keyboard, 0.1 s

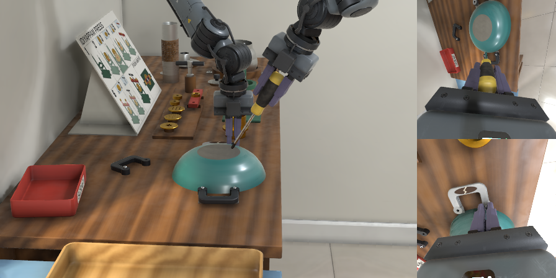R 58 604 1618, 0 100 0, 100 0 -2, 8. L 118 411 1372, -45 87 22, 79 50 -36, 30. Base. Camera 643, 0 35 94, 100 1 0

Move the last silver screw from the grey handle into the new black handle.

R> a1 r5 w1 x8 L> x30
